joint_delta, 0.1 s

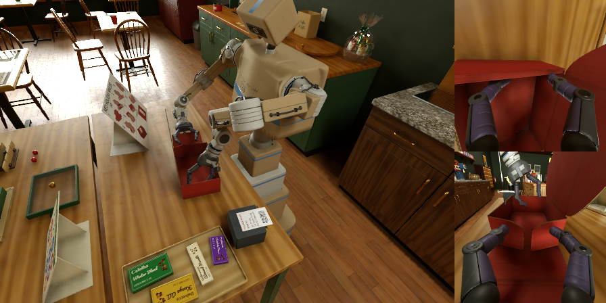R joints 27 39 -48 81 -38 39 114, 383 -99 75, 16 99 -6, 99 -16 -1, 68, tips 0 -44 146, 0 41 147. L joints 103 14 -124 114 -64 -32 11, 435 177 73, 51 5 -86, 86 1 51, 61, tips 0 37 146, 0 -41 147. Torso joints 500. Base. Camera 624 819 825, -34 -67 -66, -90 44 2

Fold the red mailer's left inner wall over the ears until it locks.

R507466487475504487490498t500502500i500500500 L492506499489512520483485t500478495i500500500 B500500500
